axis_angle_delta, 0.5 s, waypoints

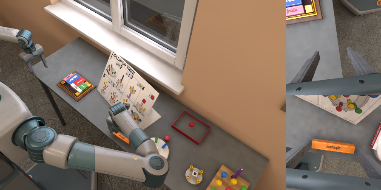R 407 -302 29, 0 0 -100, 8 -100 0, 128. L 400 399 99, 0 0 -100, -100 2 0, 79. Base. Camera 11 -771 1208, 47 38 -80, 64 -77 1

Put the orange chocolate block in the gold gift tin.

right position: 0.0 0.0 0.8; gripper: 10.4
left position: 0.0 0.0 0.0
base: 0.0 0.0 0.0
